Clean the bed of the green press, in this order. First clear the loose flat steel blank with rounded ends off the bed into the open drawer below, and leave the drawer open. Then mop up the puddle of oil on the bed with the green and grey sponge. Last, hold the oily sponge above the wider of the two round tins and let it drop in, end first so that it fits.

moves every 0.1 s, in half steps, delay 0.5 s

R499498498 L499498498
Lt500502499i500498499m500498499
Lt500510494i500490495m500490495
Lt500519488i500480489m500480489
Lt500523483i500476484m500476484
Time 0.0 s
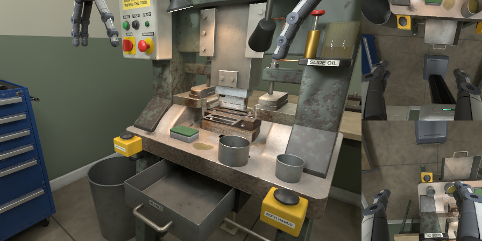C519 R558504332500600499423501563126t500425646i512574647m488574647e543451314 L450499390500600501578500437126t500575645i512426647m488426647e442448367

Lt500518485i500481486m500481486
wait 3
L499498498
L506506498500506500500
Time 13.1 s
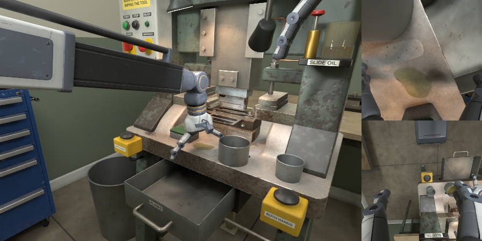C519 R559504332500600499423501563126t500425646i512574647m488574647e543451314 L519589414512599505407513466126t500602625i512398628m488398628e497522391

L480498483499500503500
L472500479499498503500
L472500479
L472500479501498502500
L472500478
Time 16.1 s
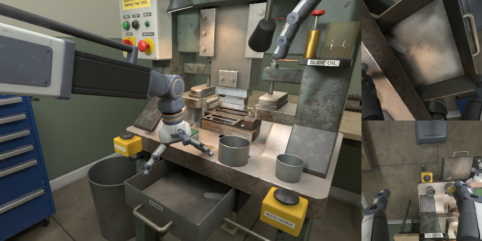C519 R559504332500600499423501563126t500425646i512574647m488574647e543451314 L501588394512599505409513461126t500602625i512398629m488397629e479521371

L488420523501480497500t500488510
L494422546501476497500t500488509i500512507m500508504
L503438568501472497500t500487509i500509506m500511508
L513462586503472497500t500488508i500512508m500511508
L520478594503474497500t500489507i500512508m500512508
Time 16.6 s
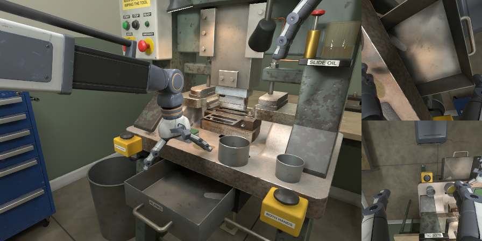C519 R559504332500600499423501563126t500425646i512574647m488574647e543451314 L500583395512599506411513457126t500599628i512401631m488402633e478518371

L523484598503474497500t500489504i500513506m500515505
L522486594503474497500t500491502i500515503m500515503
L519488584504478499500t500494500i500513501m500512501
L514490569504482499500i500512500m500511500
L511492547501486497500t500498500i500511500m500510500
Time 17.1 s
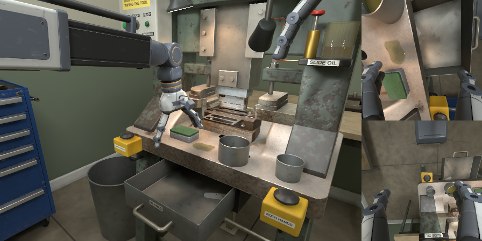C519 R559504332500600499423501563126t500425646i512574647m488574647e543451314 L501569411513599510423516438126t500580643i512418642m488419643e478505381

L505492528501492497500t500491500i500511500m500510500
L501494510t500490500i500504500m500503500
Lt500490500i500504500m500503500
L499498498t500491500m500503500
Lt500499501i500504500
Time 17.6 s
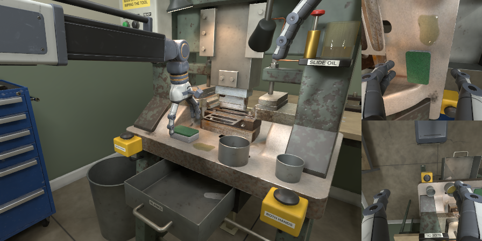C519 R559504332500600499423501563126t500425646i512574647m488574647e543451314 L505566431512598514436518426115t500569646i512437647m488437647e485503401

Lt500502500i500501500m500500499
Lt500498500m500501500
Lt500494500i500504500m500504500
L499504498t500484500i500511500m500511500
L500520500502500499500t500498500i500501500m500501500
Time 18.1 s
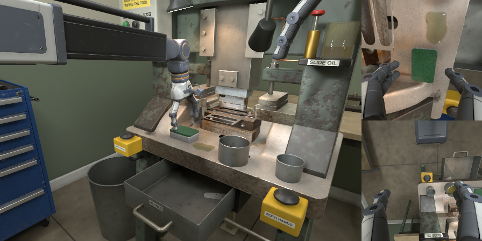C519 R559504332500600499423501563126t500425646i512574647m488574647e543451314 L506566435512598515438519424092t500556646i512447647m488447647e486503404

L503536501t500502499i500496500m500497500
L503544501501500497500
L500542500501500497500t500496500i500510500m500509500
L497534499502500499500t500487500i500511500
L499524496i500511500m500511500
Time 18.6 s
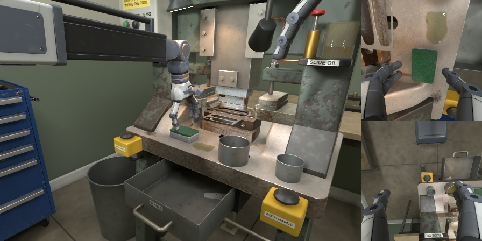C519 R559504332500600499423501563126t500425646i512574647m488574647e543451314 L506567435512598515438519424077t500548646i512454647m488453647e486504404

Lt500491500i500512500m500511500
L499500498t500496500i500506500m500510500
Lt500492500i500505500m500505500
Lt500496499i500505499m500505499
Lt500495499
